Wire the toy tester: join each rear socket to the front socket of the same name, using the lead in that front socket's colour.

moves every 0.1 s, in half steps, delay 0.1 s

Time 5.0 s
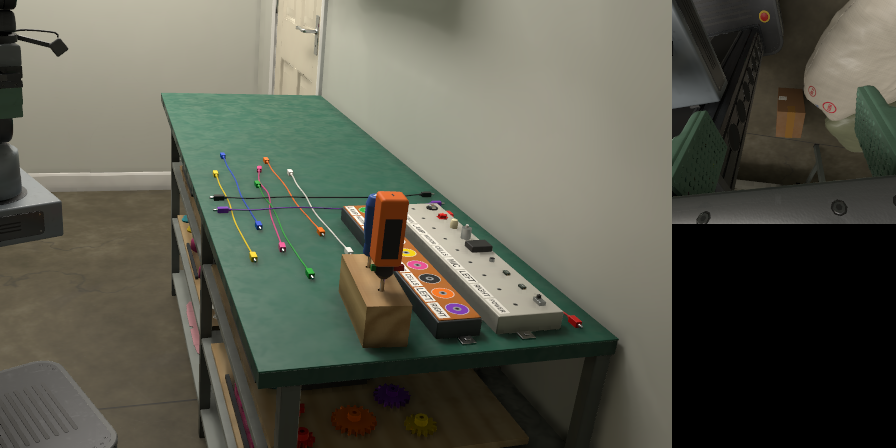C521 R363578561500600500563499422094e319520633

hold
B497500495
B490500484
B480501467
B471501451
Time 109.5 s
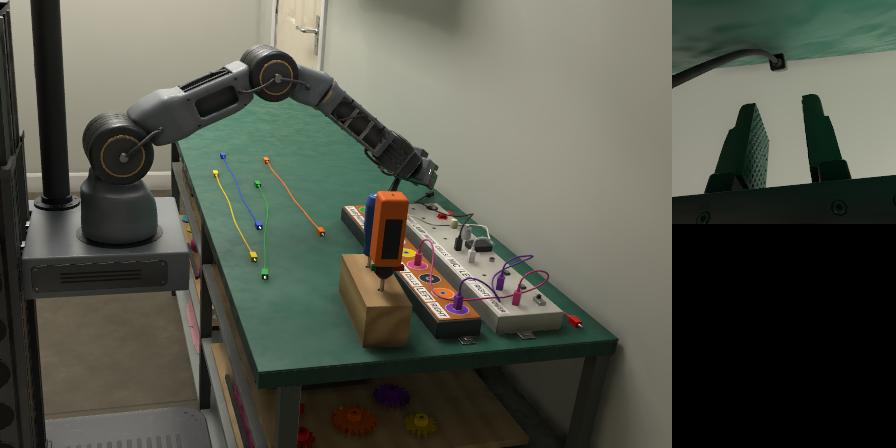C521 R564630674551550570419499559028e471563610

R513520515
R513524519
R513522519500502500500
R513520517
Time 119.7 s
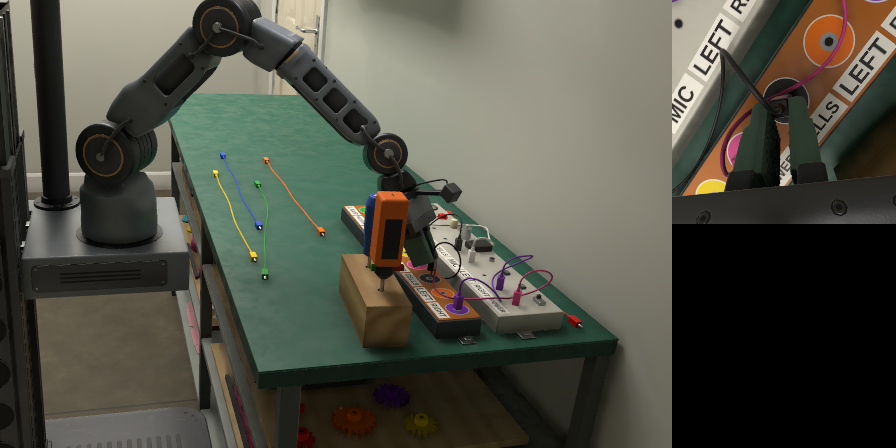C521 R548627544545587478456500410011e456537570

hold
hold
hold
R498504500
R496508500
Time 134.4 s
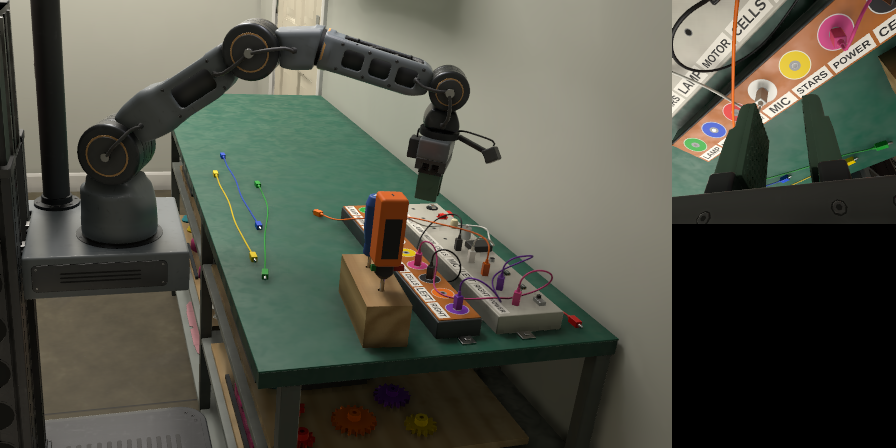C521 R545606574485599506467500406028e469549577

R443506574524532554500
R443508572526532550500
R443510572528534550500
R441514574532534550500
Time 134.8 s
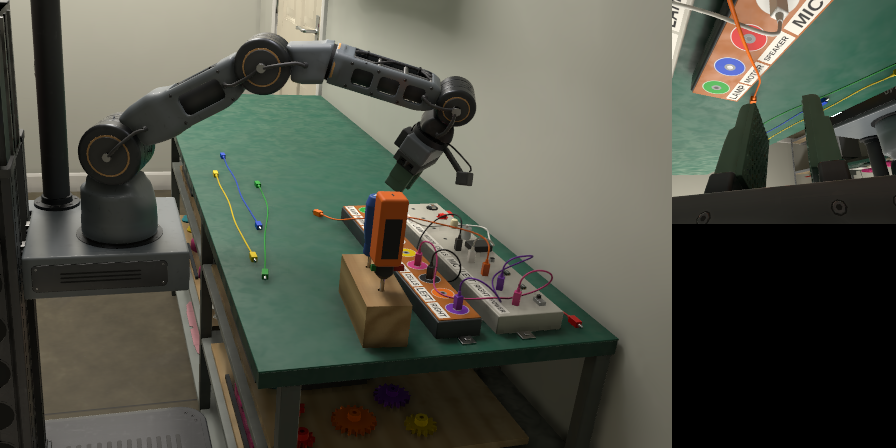C521 R533607590454584531444500417028e472554579

R439518574535532546500
R433522579537532540500
R435532581530526532500
R443544572522518523500
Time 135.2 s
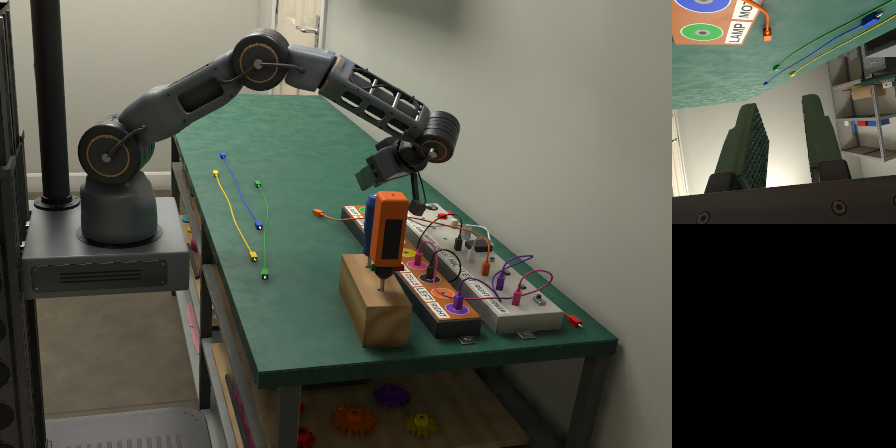C521 R519612607443557559428500431028e470550580

R454548557513510513500
R468542536
R485528517502502500500
R494512506
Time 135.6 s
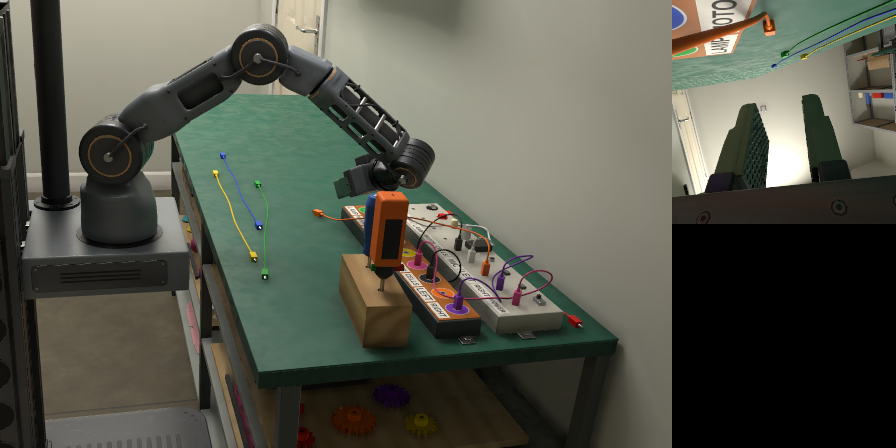C521 R512621616443550565425500434028e469550582

hold
hold
hold
R494490506500504500500
R487482513500510500500
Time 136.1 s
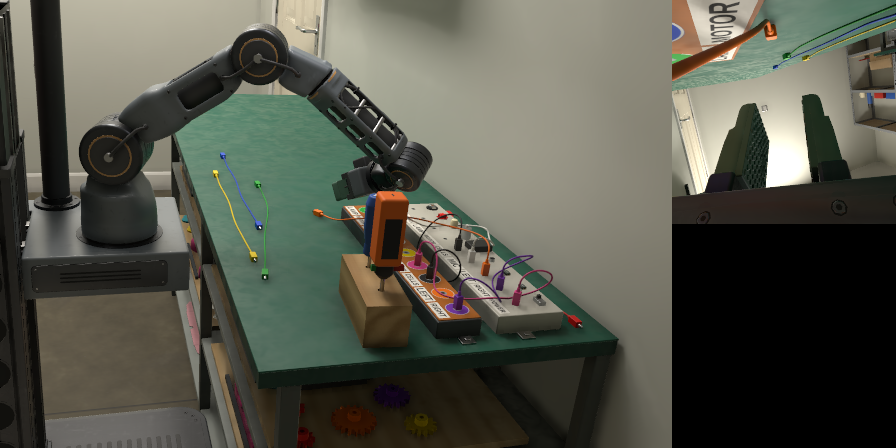C521 R512621616444550566424500435028e469549582

R477490520500526500500
R474504524500544500500
R473516522500554500500
R477524518500556500500
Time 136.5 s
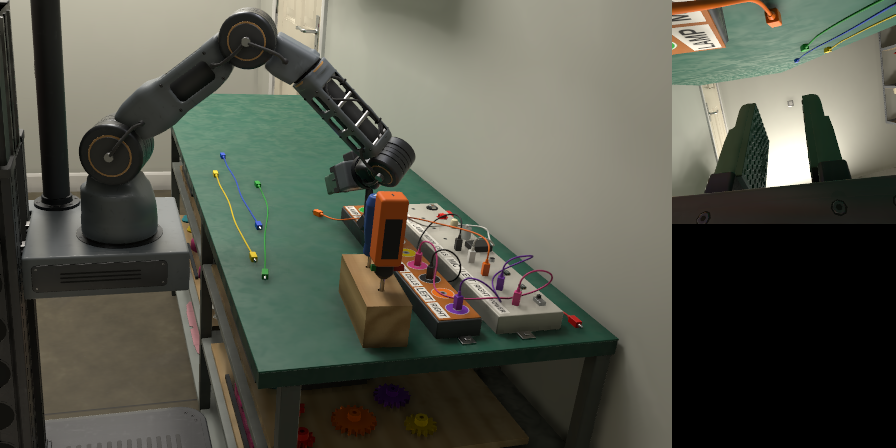C521 R507620621461550577411500455028e460539582

R481532515500552500500
R483534515498544500500
R487532515498526500500
R491528513500510500500
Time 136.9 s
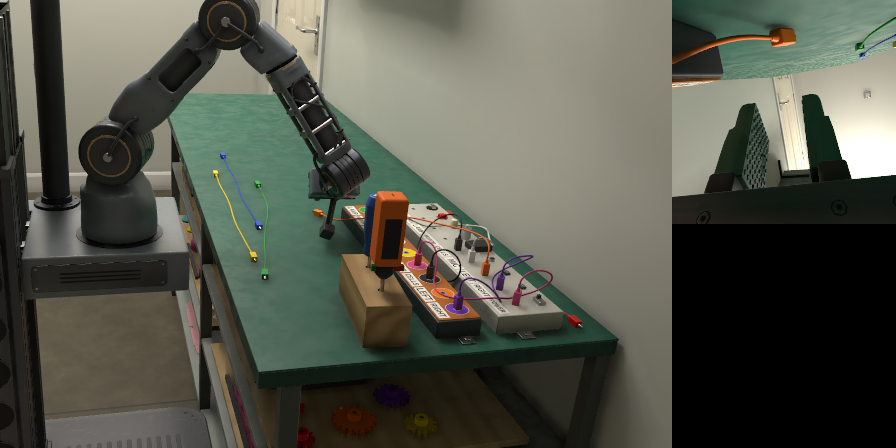C521 R503627624491550586401500490028e455535582

R496518506
hold
R500500500
hold
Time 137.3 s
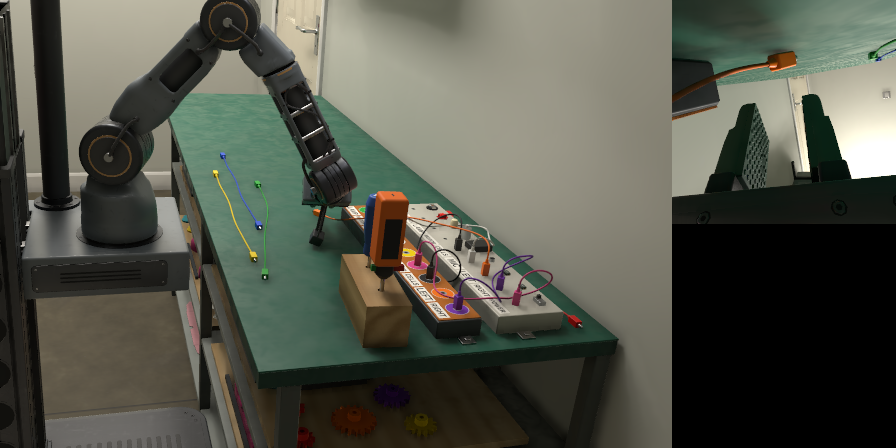C521 R502630625493550586400500492028e456536582

R500502502
R499508510
R499516518
R500522526500498500500
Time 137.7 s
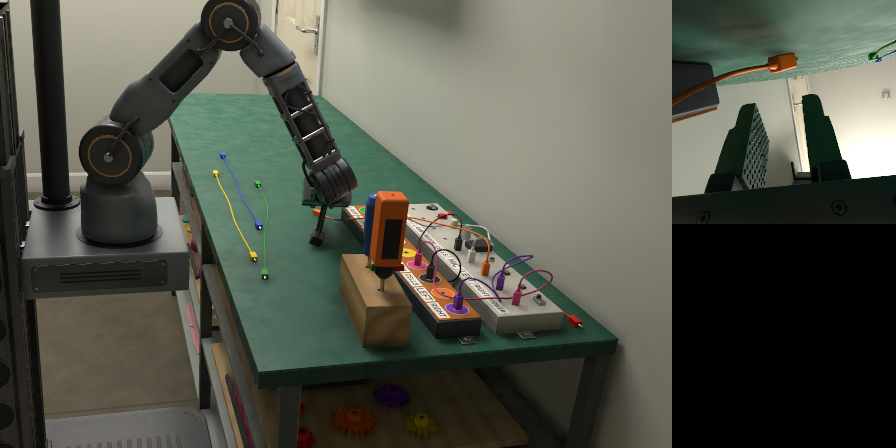C521 R502631627493550586400500492028e458537583

R498524526
R498524524
R497520520
R499516510
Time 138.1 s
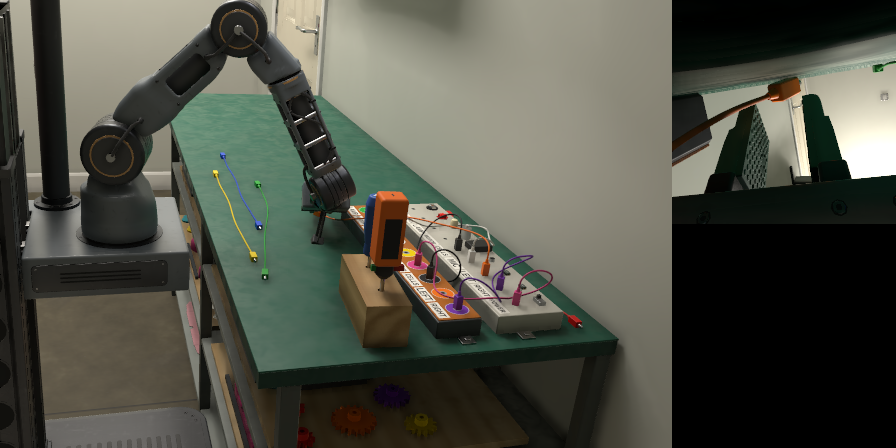C521 R502636632492550586400500491028e461540586

R500514504
hold
hold
hold
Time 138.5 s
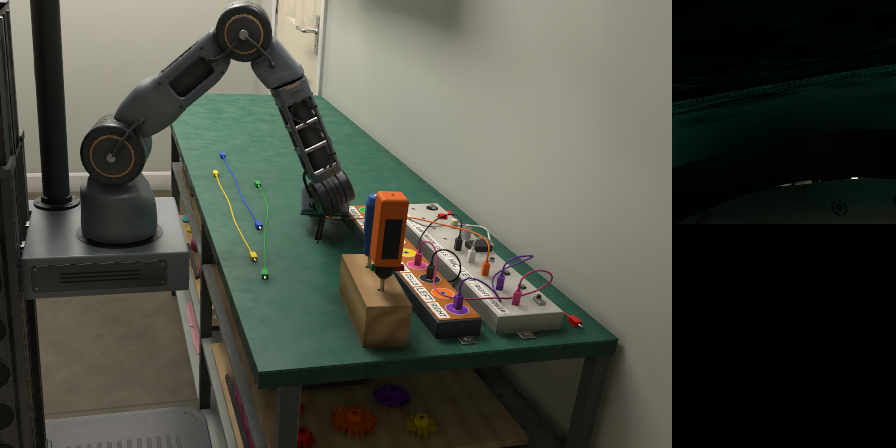C521 R502638633492549587400501491028e462541586

R500504500500500500472
hold
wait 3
R498504500498500502500
hold
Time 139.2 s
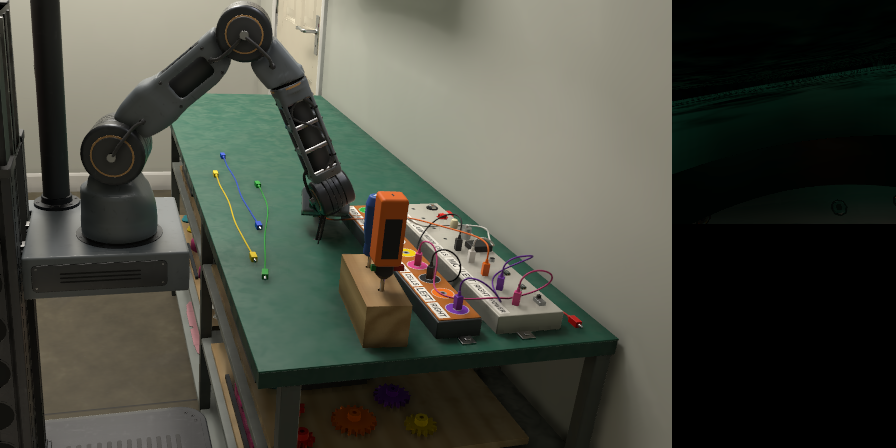C521 R502638633492549587400500491011e462541586

hold
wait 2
R498482500
R500458498
R511426485494498498500
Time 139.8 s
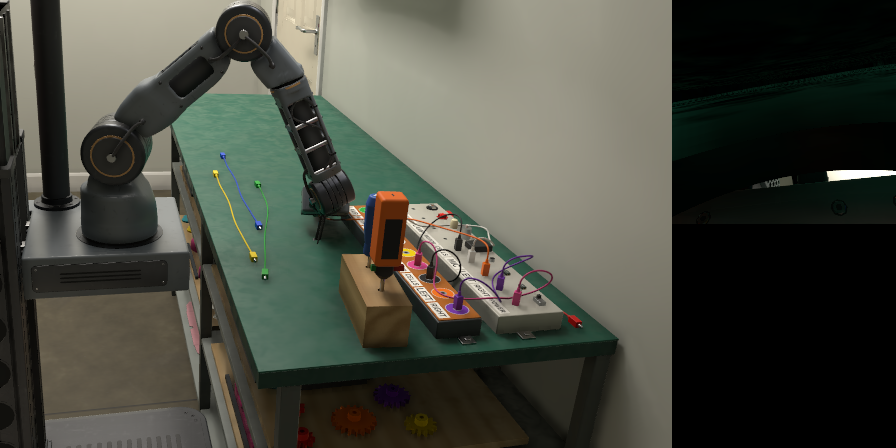C521 R502635633492550586400500491011e459538586

R524406470490496499500
R539406451482494497500
R552416436474492498500
R561426424466490496500
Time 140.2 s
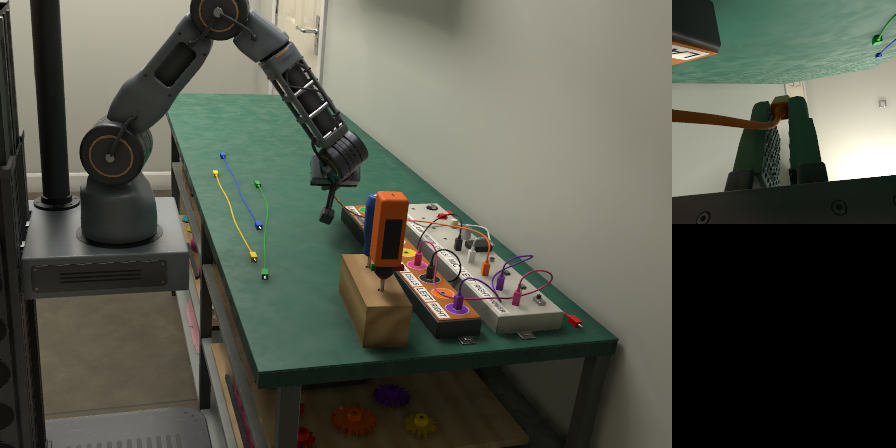C521 R508616625490559580401500488011e449531582

R565438419457488493500
R568450415453486491500
R572458409451486489500
R572470407451486487500
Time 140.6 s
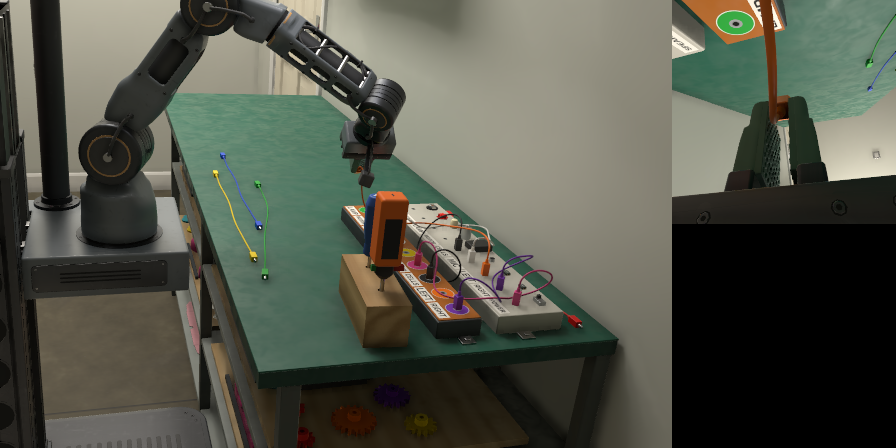C521 R522603607488582556402500479011e450532580

R571478403449486488500
R569488403451486485500
R569492401453484483500
R565498397451484483500
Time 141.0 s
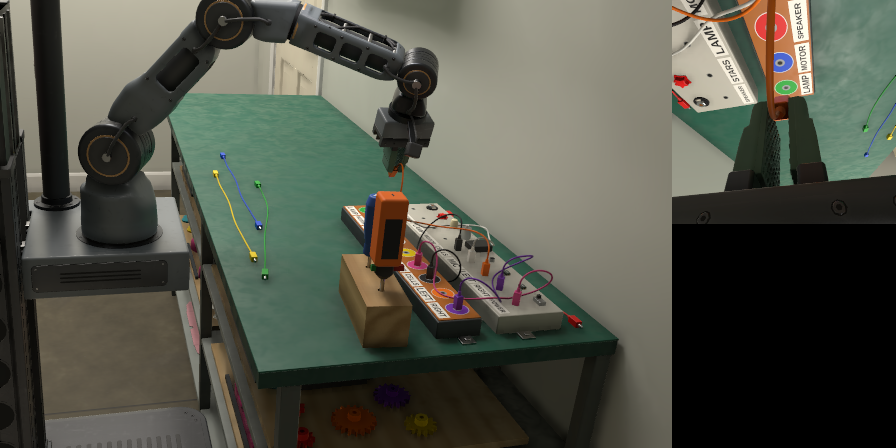C521 R538598585493597522405500469011e458538579

R559504396451486483500
R553510392452484479500
R542516391454484479500
R530526386457486481500
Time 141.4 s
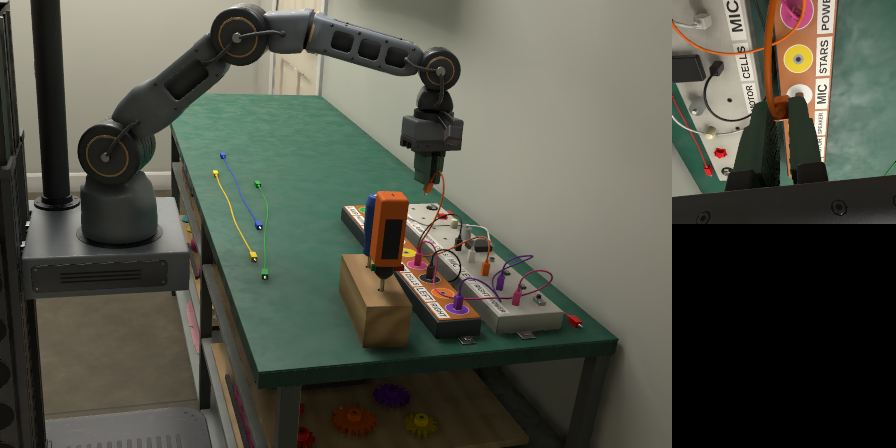C521 R550599562506599486409500460011e462542576

R518536384461486481500
R506550391467488484500
R499566406475490488500
R498588436485494491500
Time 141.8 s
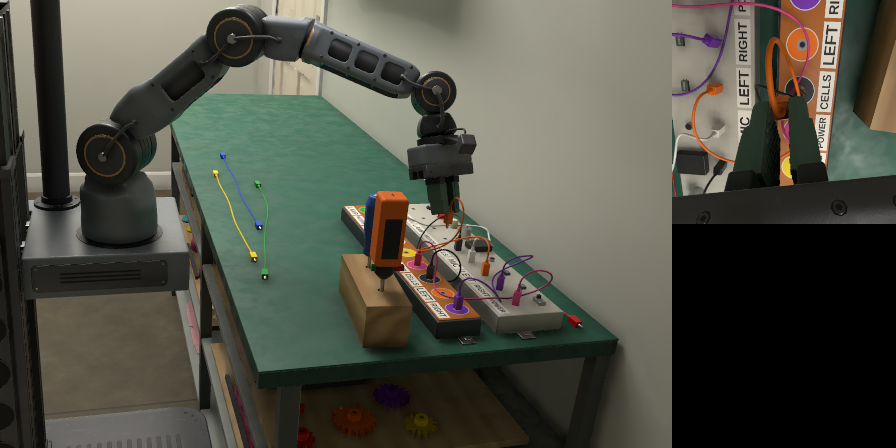C521 R553607538521590461412499452011e462542571

R496592472492496497500
R498576494
R498552500
R498526500
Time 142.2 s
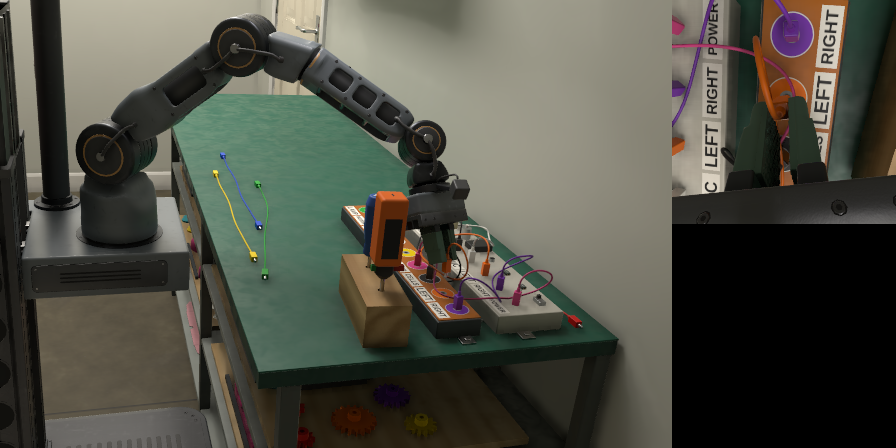C521 R553623532524587456413499450011e465546569

hold
hold
hold
R500504502500500498500
R500508502502500496500
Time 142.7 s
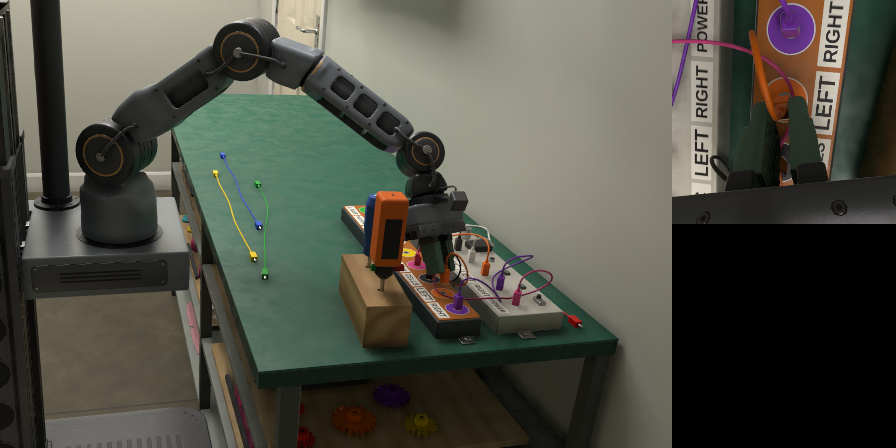C521 R552625532524587457413499450011e465546569

R500508500
R500508500
R500512500
R500512500
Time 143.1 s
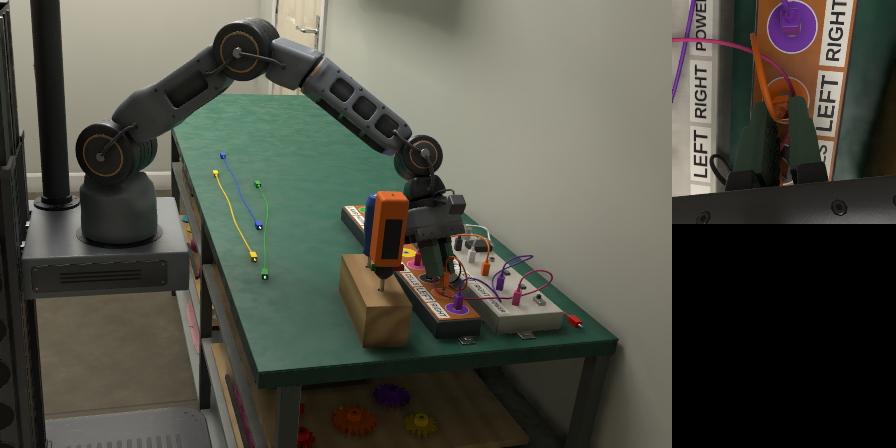C521 R553627532526587457413501450011e466546569

R498514500
R500518500
R500524500
R500530500
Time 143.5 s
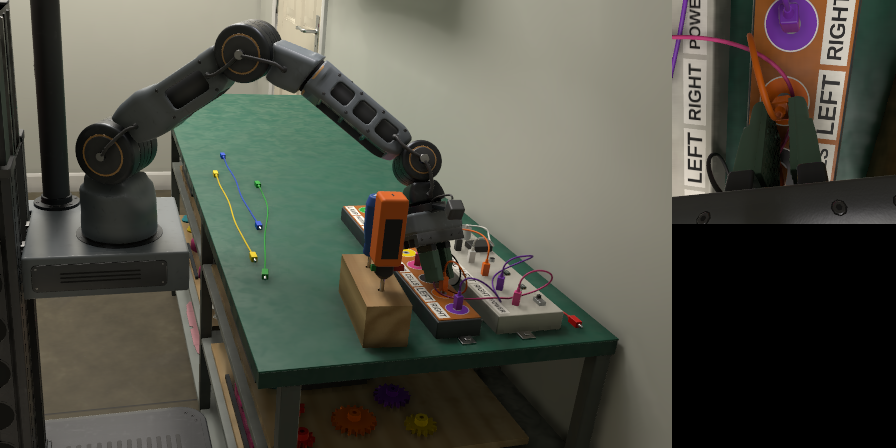C521 R552629532526586457413501450011e466547569

R500530500
R500522500
R500510500
R500500500
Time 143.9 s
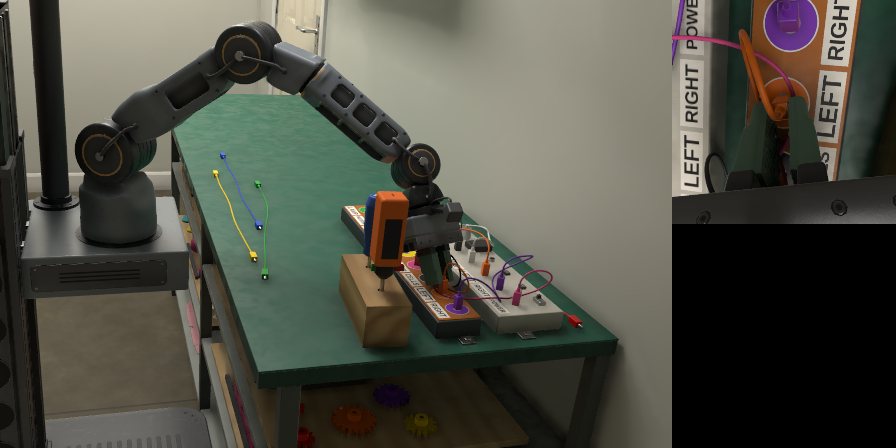C521 R552630532527586456413502450011e466547569

R500498500
hold
hold
R500498502500500500517
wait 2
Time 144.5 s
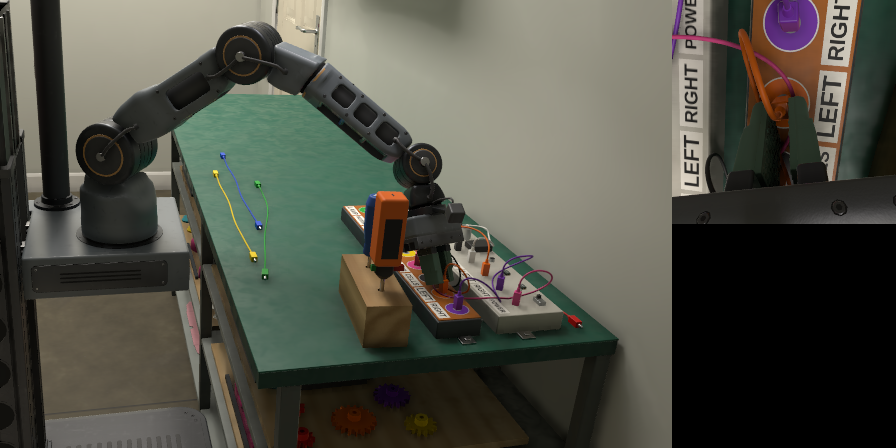C521 R553630532525587457413501450011e466547569

hold
hold
hold
hold
hold
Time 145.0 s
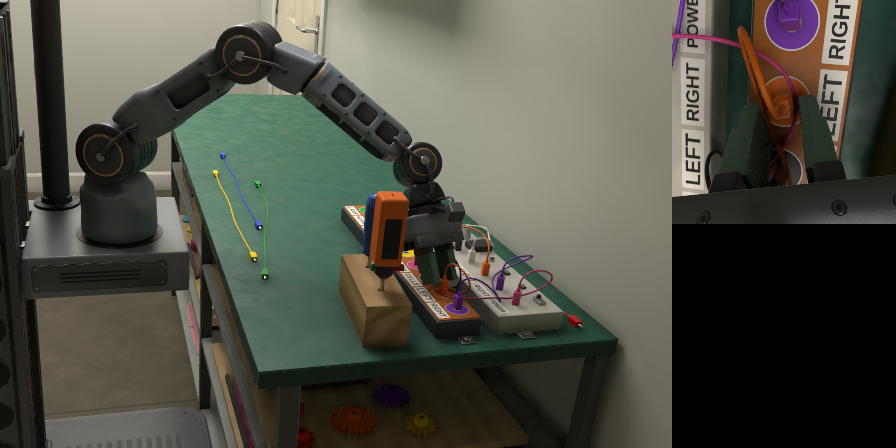C521 R553630532526587457413501450028e466547569

R496490502
R493470509
R489442521
R486414535
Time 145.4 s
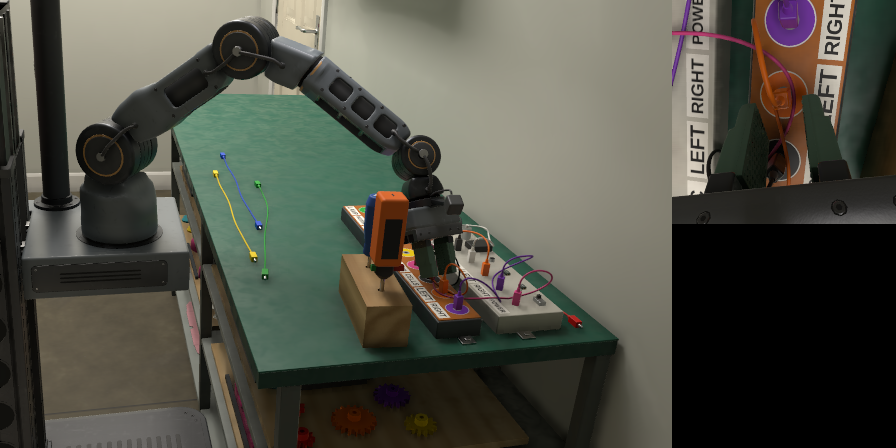C521 R551623534526587457413501450028e463543570

R490412557504500500500
R502426584508500497500
R513450605510500497500
R522472615514500495500
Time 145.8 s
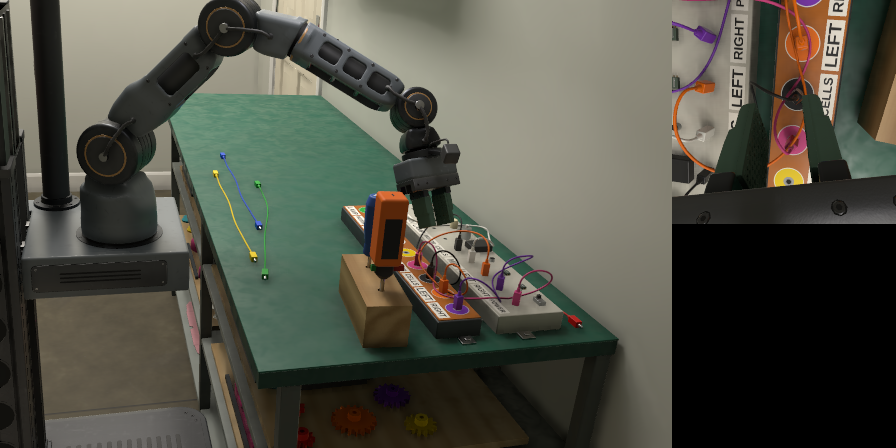C521 R551607551527588462413505450028e457537577

R526488616516500495500
R526498618516500495500
R526502618516500493493
R526504620518500493500
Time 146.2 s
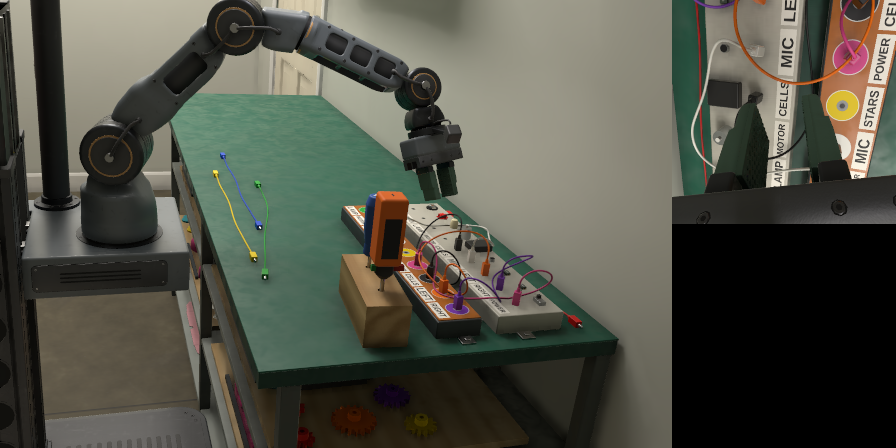C521 R557606577531591472414515451028e459539585

R526504618518500493500
R526506618516500493500
R528508618518500493500
R528510618518500493500
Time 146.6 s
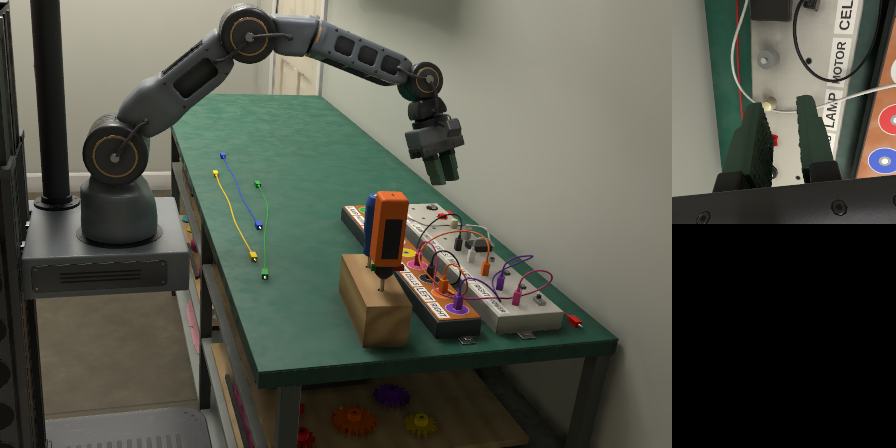C521 R563607604536592483415525454021e464544594

R526512616516502493500
R526516620516502493500
R526524616514500493500
R526534612512500495500
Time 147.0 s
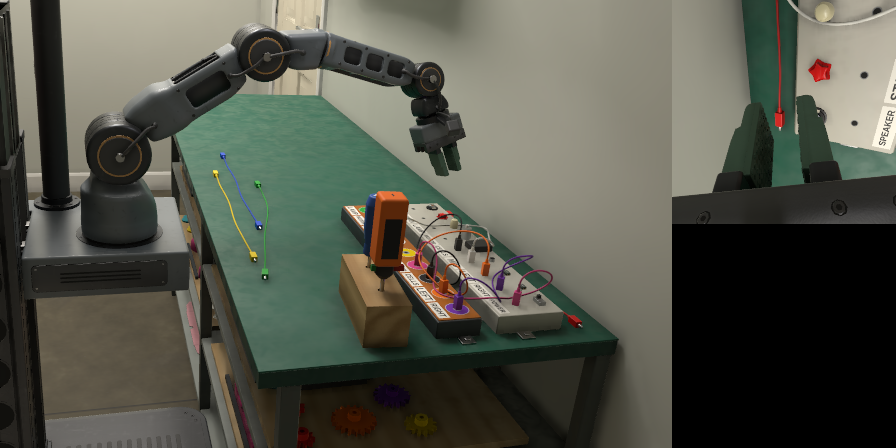C521 R568610626540592492415533458021e468552602

R522552591508502495500
R514576557
R508576528502500498500
R505556508
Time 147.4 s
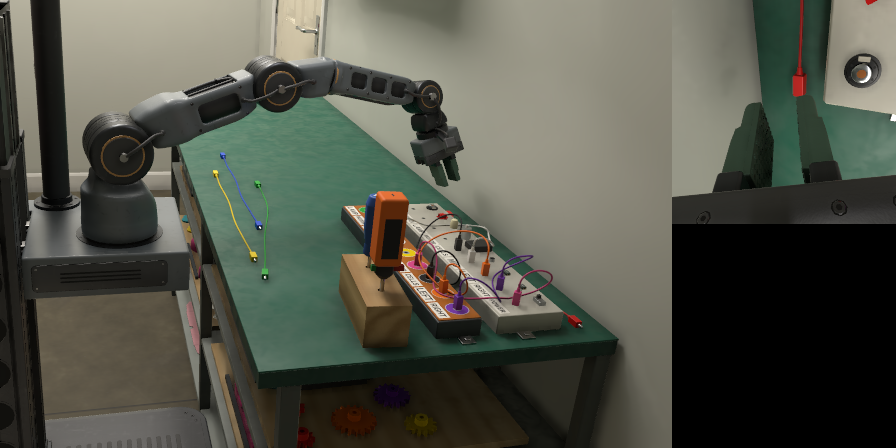C521 R572625644542591496416537460021e474570612

R500530500
R500514498
hold
hold
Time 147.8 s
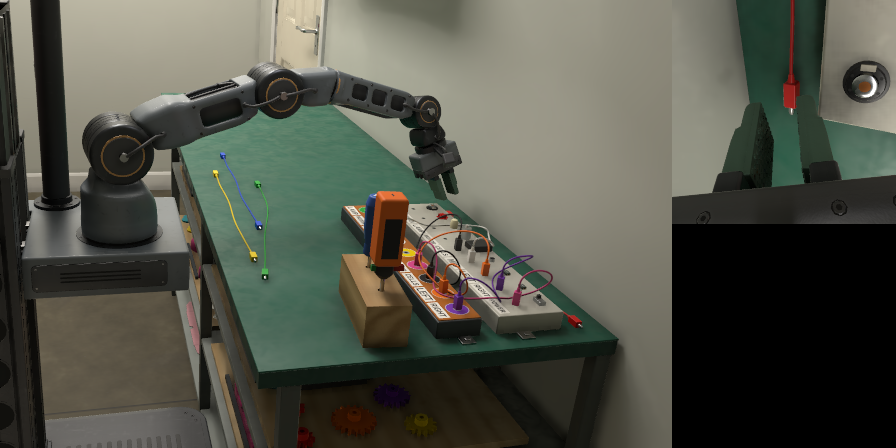C521 R572629644542591496416537460021e474571612

hold
hold
R508510497502504500500
R518522497502508500500
R520530497
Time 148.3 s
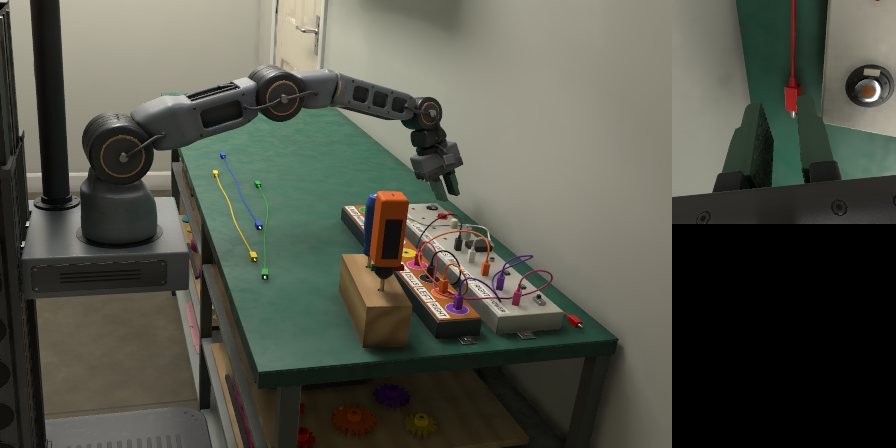C521 R574631643542591496415538463021e476576612

R514530499500502500500
R508528499
R504528500
R502524500
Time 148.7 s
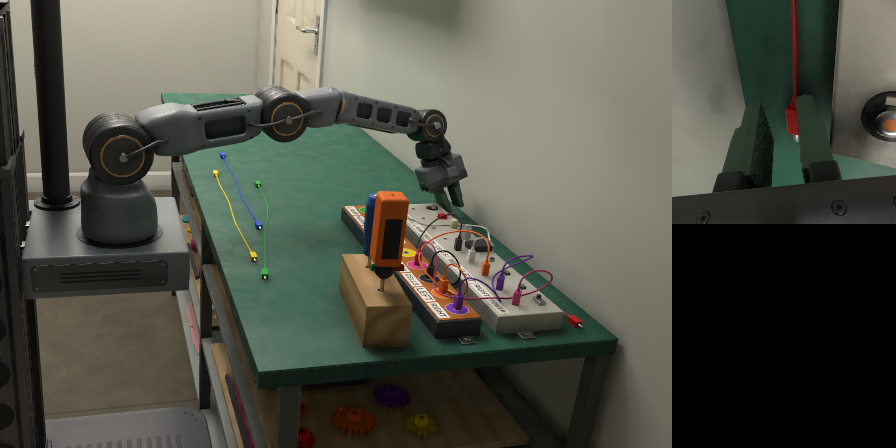C521 R576637643542591496415538464020e477583612

R500520498
R498518498
R498516498500500502481
hold
